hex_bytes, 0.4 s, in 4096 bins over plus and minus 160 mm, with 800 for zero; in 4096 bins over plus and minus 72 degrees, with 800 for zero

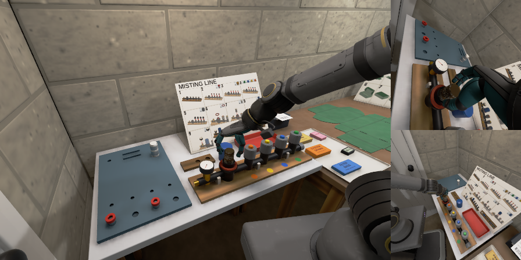R 99 343 452, 0 100 0, -92 0 40, 42, tips 13 12 104, 20 67 105, 5 67 105. Camera 1283, -1 50 87, 100 3 0

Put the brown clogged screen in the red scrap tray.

807804825800800800A607FF8567FF8007C37FA8007C37FA
